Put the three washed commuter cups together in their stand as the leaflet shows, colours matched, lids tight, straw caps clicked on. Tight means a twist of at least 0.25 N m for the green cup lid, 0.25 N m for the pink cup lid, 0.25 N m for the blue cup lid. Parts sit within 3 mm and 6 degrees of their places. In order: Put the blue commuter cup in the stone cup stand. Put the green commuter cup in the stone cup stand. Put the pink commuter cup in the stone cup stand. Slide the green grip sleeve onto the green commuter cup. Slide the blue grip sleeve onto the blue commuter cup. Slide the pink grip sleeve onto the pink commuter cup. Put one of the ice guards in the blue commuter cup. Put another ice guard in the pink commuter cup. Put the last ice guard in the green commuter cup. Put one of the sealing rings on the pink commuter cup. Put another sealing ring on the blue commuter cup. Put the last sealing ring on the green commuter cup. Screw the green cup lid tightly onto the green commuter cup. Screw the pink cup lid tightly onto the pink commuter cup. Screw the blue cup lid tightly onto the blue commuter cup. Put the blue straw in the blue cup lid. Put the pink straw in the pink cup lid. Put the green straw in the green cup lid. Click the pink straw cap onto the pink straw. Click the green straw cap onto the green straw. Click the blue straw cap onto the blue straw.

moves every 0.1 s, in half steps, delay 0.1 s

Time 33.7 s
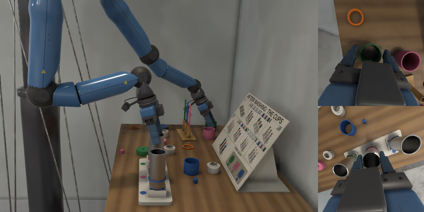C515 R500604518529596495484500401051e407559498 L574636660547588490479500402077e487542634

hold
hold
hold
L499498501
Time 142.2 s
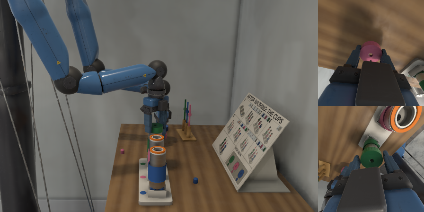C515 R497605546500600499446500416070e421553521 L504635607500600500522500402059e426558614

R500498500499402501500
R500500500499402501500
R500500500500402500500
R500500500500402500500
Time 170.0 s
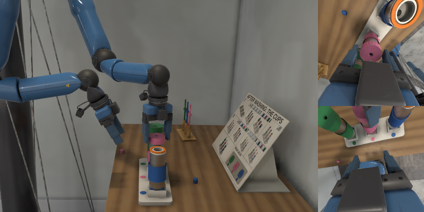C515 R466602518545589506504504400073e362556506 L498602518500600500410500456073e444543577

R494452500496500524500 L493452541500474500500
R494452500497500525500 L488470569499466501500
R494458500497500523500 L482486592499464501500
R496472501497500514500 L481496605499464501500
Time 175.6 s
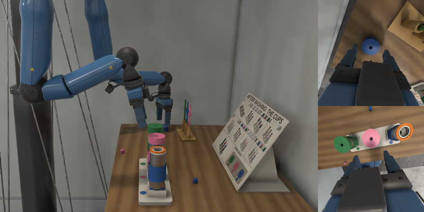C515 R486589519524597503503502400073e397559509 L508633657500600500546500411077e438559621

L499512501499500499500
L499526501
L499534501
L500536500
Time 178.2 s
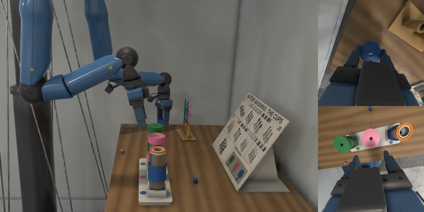C515 R486589519524597503503502400073e397559509 L507634657500600500546500411059e438559621

hold
hold
L501500501
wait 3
R484512499500500494500 L500488475500494500500
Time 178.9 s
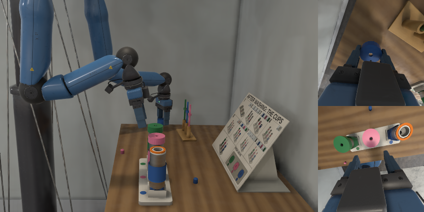C515 R486589519524597503503502400073e397559509 L507635658500600500546500411059e438559621

R467524496501500487500 L498476448500490500500
R453534493503500483500 L497466426500486500500
R446538492504500479500 L498460414499482499500
R446538492503500477500 L498458405499480499500
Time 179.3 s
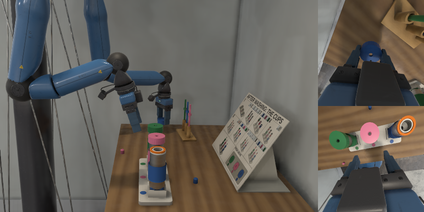C515 R480594519531595504503503400073e384556507 L508630648500600500552500415059e434560618

R450534493503500480500 L498458402497480500500
R462528496501500484500 L499458401497480500500
R472522497501500487500 L502460401497480500500
R484512499 L502460401497480500500
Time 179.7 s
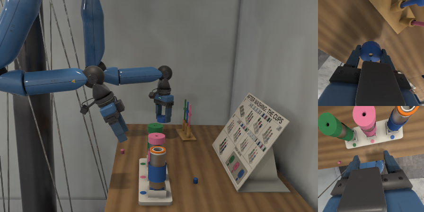C515 R469602517546589506504504400073e361546504 L507619624501600500566499425059e426560616

L499458401497480500500
L499458401497480500500
L501458400497480500500
L501458400496480501500
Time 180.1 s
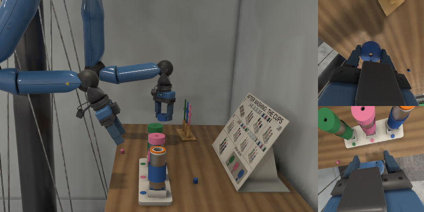C515 R467603517548588506504505400073e360545504 L507610602502600500577498436059e428560616

L499458401496480501500
L499458401497480500500
L499460398497480500500
L499464398499478501500
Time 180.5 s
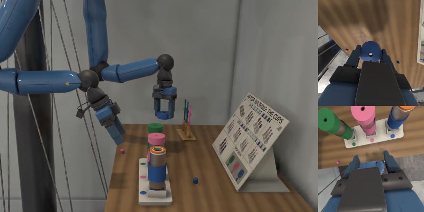C515 R467603517548588506504505400073e360545504 L506601580502600499586497449059e436560613

L498466397499478501500
L497470395497480500500
L497474395499480501500
L495478394499480501500
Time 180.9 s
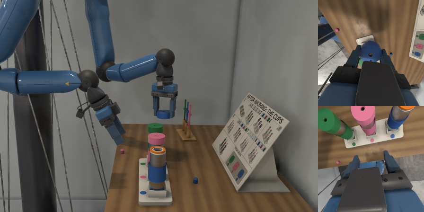C515 R467603517548588506504505400073e360545504 L505594557502600498593497464059e445557603

L494482393499480501500
L492486394499480501500
L492490394500480500500
L492494394500480500500
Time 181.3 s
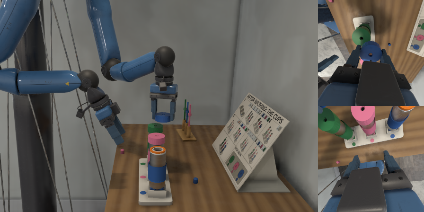C515 R467603517548588506504505400073e360545504 L504591533501600499598499479059e452552589

L489496394500478500500
L489498394500478500500
L491500395500480500500
L491504398499478501500
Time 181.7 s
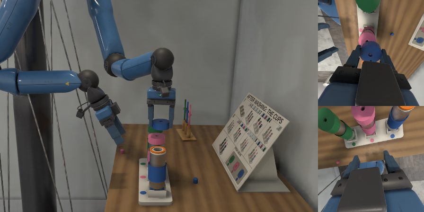C515 R467603517548588506504505400073e360545504 L501590509501600501600499495059e457543572

L492510408499476501500
L494520435499478499500
L497526460499482499500
L500518483500490500500
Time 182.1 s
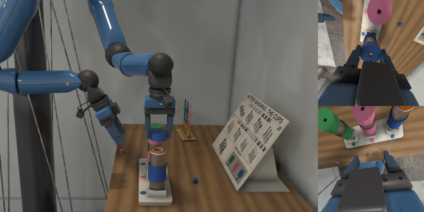C515 R467603517548588506504505400073e360545504 L499593493501600501599499510059e459535562

hold
hold
hold
hold
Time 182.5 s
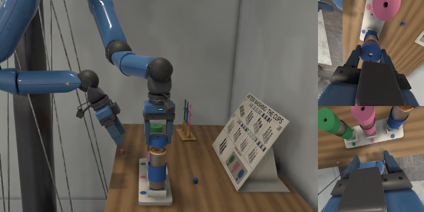C515 R467603517548588506504505400073e360545504 L499595491501600501599499515059e460533560

hold
L500512500
L501524501
L503526500499498499500
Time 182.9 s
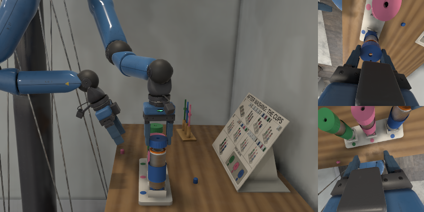C515 R467603517548588506504505400073e360545504 L499598491500600501599499515059e460533560

L500524500
L499520501
L500516500
L500510500
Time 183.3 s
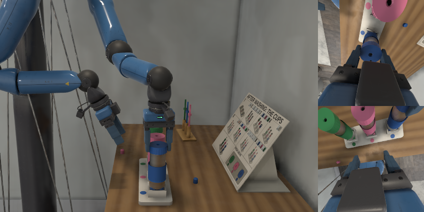C515 R467603517548588506504505400073e360545504 L499603491501600501599499516059e460533559

hold
hold
L500504500500546500500
L500504500501592501500
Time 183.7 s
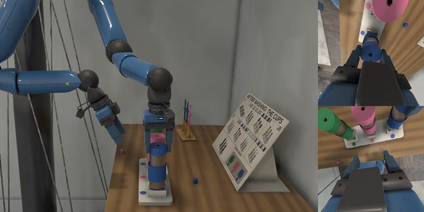C515 R467603517548588506504505400073e360545504 L500603491501600501600499502059e460532559

L500504500501606501500
L499504501501606501500
L499504501501608501500
L499504501501608501500
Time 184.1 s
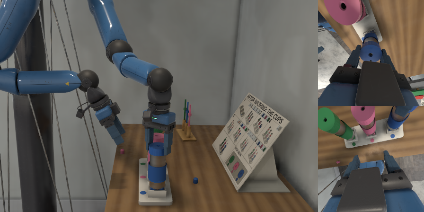C515 R467603517548588506504505400073e360545504 L500603491501600501570500429059e461532559

L499504501501608501500
L499504501501606501500
L499504501503606500500
L499504501503608500500
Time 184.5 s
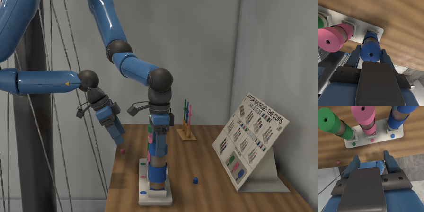C515 R467603517548588506504505400073e360545504 L500603491501600500496500400059e461532559

L499504501503608500500
L500504503501608501500
L500504503503608500500
L499504501503606500500
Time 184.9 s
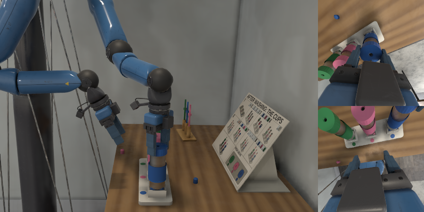C515 R467603517548588506504505400073e360545504 L500603491500600500424500435059e461532559

L499504501503606500500
L500504503503608500500
L500504503503608500500
L500504503501606499500
